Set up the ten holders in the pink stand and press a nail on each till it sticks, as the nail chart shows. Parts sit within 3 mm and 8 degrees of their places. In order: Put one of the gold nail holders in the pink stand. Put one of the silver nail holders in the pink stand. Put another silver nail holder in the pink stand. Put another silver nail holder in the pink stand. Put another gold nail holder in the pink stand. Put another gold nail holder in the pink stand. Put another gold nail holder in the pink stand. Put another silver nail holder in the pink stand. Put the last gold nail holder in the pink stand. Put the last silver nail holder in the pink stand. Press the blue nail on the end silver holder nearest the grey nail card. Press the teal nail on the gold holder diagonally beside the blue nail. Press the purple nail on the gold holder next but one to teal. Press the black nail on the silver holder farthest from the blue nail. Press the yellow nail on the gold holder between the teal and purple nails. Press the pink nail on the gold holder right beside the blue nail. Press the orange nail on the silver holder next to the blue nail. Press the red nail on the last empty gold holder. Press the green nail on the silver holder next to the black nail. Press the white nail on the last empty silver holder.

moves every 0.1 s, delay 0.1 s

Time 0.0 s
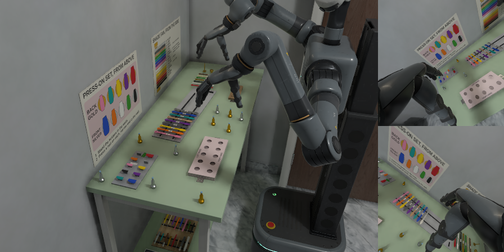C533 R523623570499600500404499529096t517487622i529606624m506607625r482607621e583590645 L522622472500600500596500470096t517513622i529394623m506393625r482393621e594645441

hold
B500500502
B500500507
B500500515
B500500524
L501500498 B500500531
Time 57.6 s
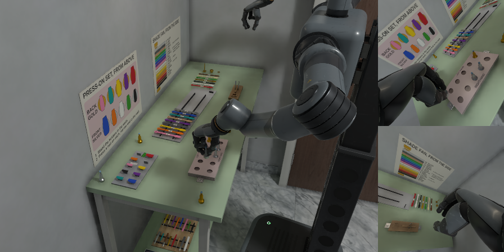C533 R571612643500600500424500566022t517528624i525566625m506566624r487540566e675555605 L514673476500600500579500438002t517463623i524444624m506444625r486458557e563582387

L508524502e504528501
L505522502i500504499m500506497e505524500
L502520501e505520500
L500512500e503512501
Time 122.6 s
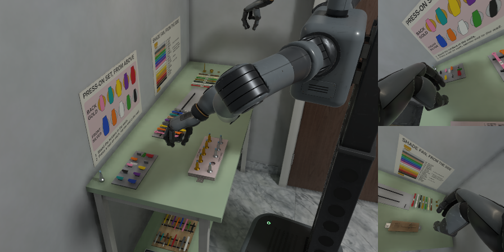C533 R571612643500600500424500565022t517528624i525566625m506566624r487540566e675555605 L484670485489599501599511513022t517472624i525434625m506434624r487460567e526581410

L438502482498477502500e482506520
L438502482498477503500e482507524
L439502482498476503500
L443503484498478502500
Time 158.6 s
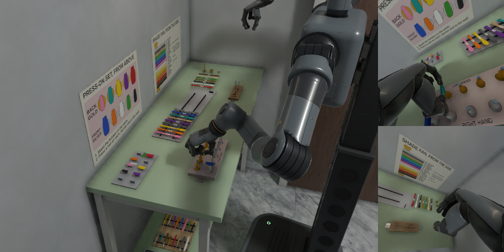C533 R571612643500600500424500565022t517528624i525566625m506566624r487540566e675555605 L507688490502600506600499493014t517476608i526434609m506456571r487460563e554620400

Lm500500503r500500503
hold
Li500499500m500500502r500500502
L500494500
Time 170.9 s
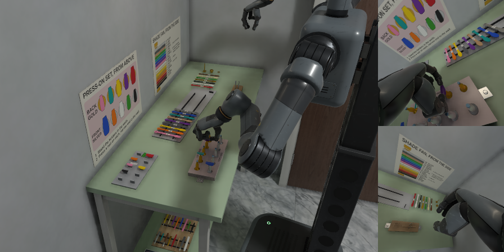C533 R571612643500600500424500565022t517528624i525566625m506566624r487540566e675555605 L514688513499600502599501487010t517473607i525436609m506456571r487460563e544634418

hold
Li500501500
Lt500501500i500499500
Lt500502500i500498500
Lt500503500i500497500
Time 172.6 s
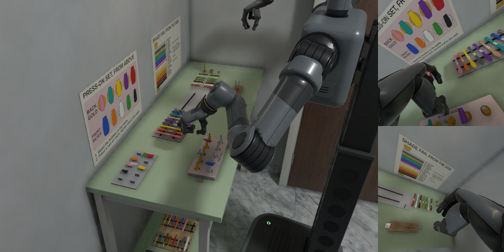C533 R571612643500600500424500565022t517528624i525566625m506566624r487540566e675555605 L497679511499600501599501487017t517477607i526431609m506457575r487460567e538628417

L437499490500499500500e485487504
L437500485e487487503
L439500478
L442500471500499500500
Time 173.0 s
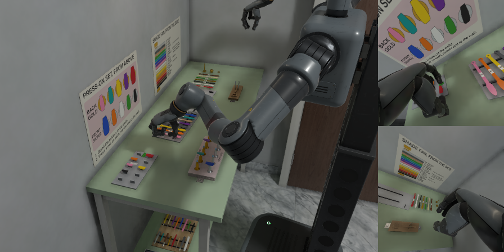C533 R571612643500600500424500565022t517528624i525566625m506566624r487540566e675555605 L470679506500600501599500488017t517477607i526431609m506456575r487460567e531622419

L448500463
L454501456
L464503456499499501500e500485489
L472505460
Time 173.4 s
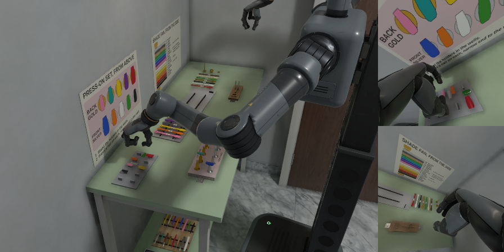C533 R571612643500600500424500565022t517528624i525566625m506566624r487540566e675555605 L448679490500600500599500490017t517477607i526431609m506456575r487460567e529617417

L480509469
L487513478500500500500
L492516486
L495518492
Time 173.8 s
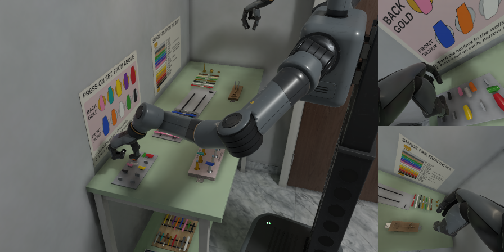C533 R571612643500600500424500565022t517528624i525566625m506566624r487540566e675555605 L439683477500600500599500490017t517477607i526431609m506456575r487460567e529614415

L498518496
L499516499
L500510500
hold
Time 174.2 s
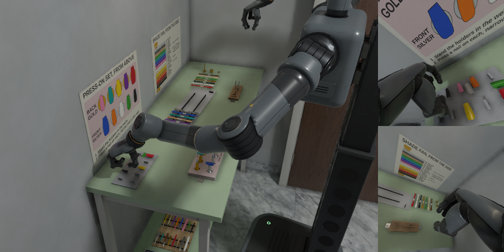C533 R571612643500600500424500565022t517528624i525566625m506566624r487540566e675555605 L438691476500600500599500490017t517477607i526431609m506456575r487460567e530617417

hold
hold
hold
L500506500t500499500i500501500
L499512501t501497500i500503499m500500498r500500499
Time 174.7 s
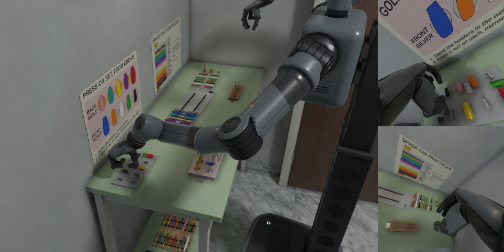C533 R571612643500600500424500565022t517528624i525566625m506566624r487540566e675555605 L438691476500600500599500490017t517477607i526431609m506456575r487460567e530618417

L500513501t500499500i500501500m500499500r500500499
L500510501t500497500i500502500m500500499
L500506499t500500501i500500501m500500501r500500501
L500502500t500499500i500502500m500501500r500500501
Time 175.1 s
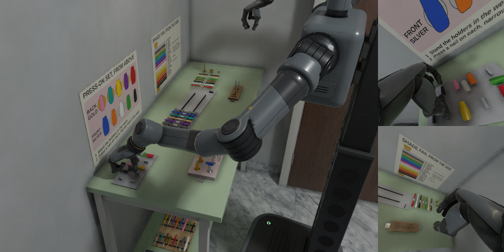C533 R571612643500600500424500565022t517528624i525566625m506566624r487540566e675555605 L438696476500600500600500490014t517475607i526433609m506456574r487460566e530621419

Lt500501500i500499500m500500501
hold
Lt500498500i500503500
Lt500495500i500505500
hold
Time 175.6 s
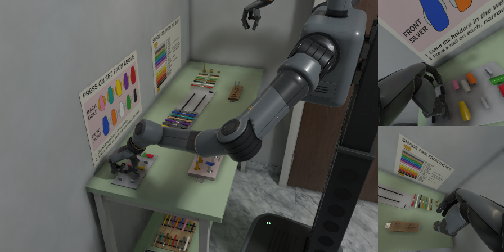C533 R571612643500600500424500565022t517528624i525566625m506566624r487540566e675555605 L438696476500600500599500490012t517474608i526434609m506456575r487460567e530621419

Li500505500
Lt500502500i500501500
Lt500501499i500501499m500500498r500500498
Lt501499499i500502499m500500497
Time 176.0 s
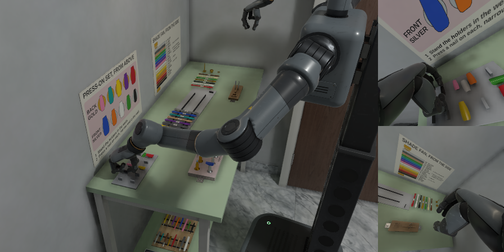C533 R571612643500600500424500565022t517528624i525566625m506566624r487540566e675555605 L438696476500600500599500490009t517472608i525438609m506456575r487460567e530621419

Lr500500497
Lt500499500m500500498
hold
Lm500500499
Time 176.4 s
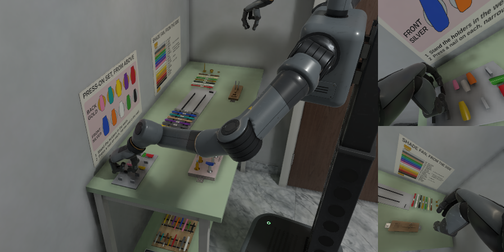C533 R571612643500600500424500565022t517528624i525566625m506566624r487540566e675555605 L438696476500600500599500490008t517472608i525438609m506456572r487460564e530621419

hold
hold
L500498500
L500495500
L500489500
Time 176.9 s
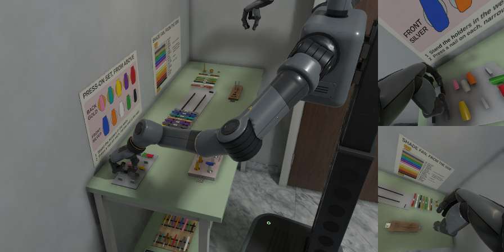C533 R571612643500600500424500565022t517528624i525566625m506566624r487540566e675555605 L438696476500600500599500490008t517472608i525438609m506456571r487460564e530621419

L501483500
L501477500
L503473502e498484491
L508474508
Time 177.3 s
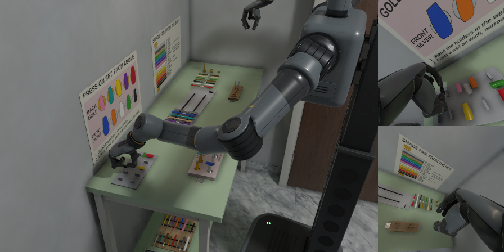C533 R571612643500600500424500565022t517528624i525566625m506566624r487540566e675555605 L439689476500600500600500490008t517472608i525438609m506456571r487460564e530618416

L515480515
L523486524
L531490531
L540495538
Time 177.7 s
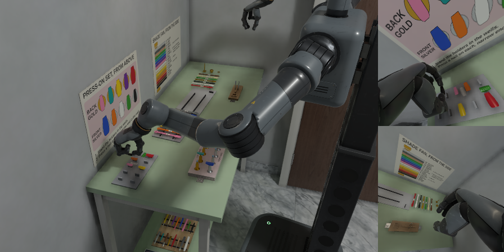C533 R571612643500600500424500565022t517528624i525566625m506566624r487540566e675555605 L445680483500600500599500490008t517472608i525438609m506456571r487460564e530614414

L546498542500499500500e501513508
L551500542e501515510
L554500538e503517511
L557500533500500499500e505518510
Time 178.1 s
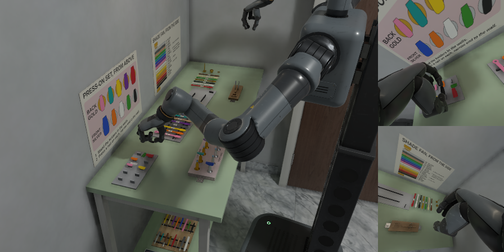C533 R571612643500600500424500565022t517528624i525566625m506566624r487540566e675555605 L465679500499600500600501491008t517472608i525438609m506456571r487460564e531619417

L559500529e506518510
L561500524
L562500520
L563500516
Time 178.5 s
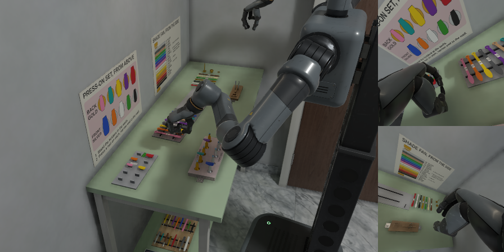C533 R571612643500600500424500565022t517528624i525566625m506566624r487540566e675555605 L491679513499600500600501491008t517472608i525438609m506456571r487460564e534628421

L562501512500499499500e513519510
L554501508e511516510
L544502506
L533504505
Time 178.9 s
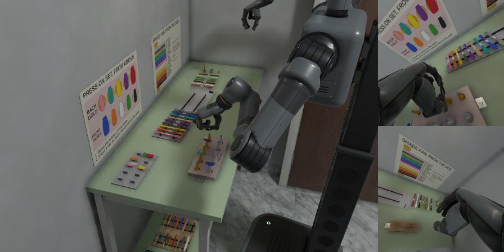C533 R571612643500600500424500565022t517528624i525566625m506566624r487540566e675555605 L517679518500600500600501492008t517472608i525438609m506456571r487460564e540636425

L524506503
L515510502
L507513501
L502509500
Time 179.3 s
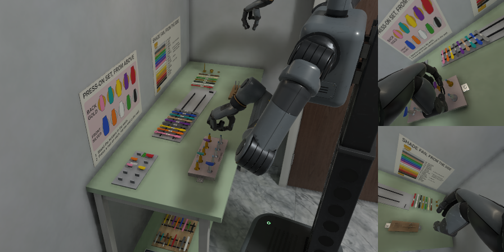C533 R571612643500600500424500565022t517528624i525566625m506566624r487540566e675555605 L528681520500600500600500492008t517472608i525438609m506456571r487460564e544640428

hold
hold
L500500500
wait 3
L500505501500502500500
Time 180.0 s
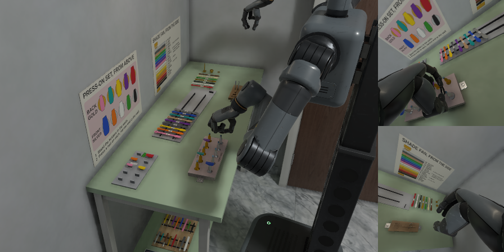C533 R571612643500600500424500565022t517528624i525566625m506566624r487540566e675555605 L529684520500600500600500492008t517472608i525438609m506456571r487460564e544641428

L500509501499504500500
L499509501499503500500
L499506501
L500505500
